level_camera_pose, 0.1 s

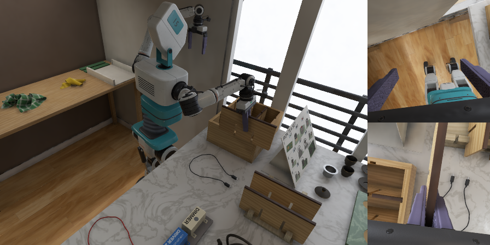R 350 720 960, 16 98 -13, -61 0 -79, 10. L 109 548 1641, 0 100 0, 66 0 -75, 128. Base. Camera 982, 2 59 81, 100 -4 0
R587680490516598487439500421010 L527637660500600500566500425128 B500500500

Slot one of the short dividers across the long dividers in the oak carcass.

R586680502515598489439500421000
